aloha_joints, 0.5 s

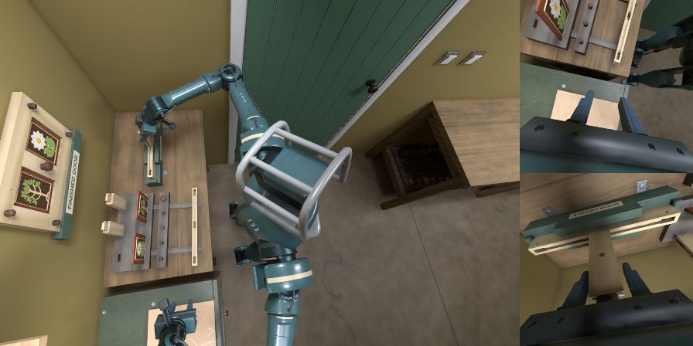R joints 89 79 -91 105 -106 60 -149, 516 -412 191, 52 0 -85, 0 100 0, 57. L joints 105 77 -101 119 -70 78 -50, 370 269 214, -1 -35 -94, -100 1 1, 44. Torso joints 447. Base. Camera 208 142 1132, -17 -32 -93, -98 14 13
[1.829, 1.348, -1.765, 2.083, -1.216, 1.366, -0.873, 0.40, 1.547, 1.373, -1.586, 1.837, -1.856, 1.052, -2.603, 0.51, 0.447, 0.000, 0.000, 0.000]

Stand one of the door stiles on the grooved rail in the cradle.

[1.828, 1.348, -1.765, 2.083, -1.216, 1.365, -0.873, 0.40, 1.606, 1.370, -1.529, 1.834, -1.801, 1.156, -2.634, 0.51, 0.447, 0.000, 0.000, 0.000]
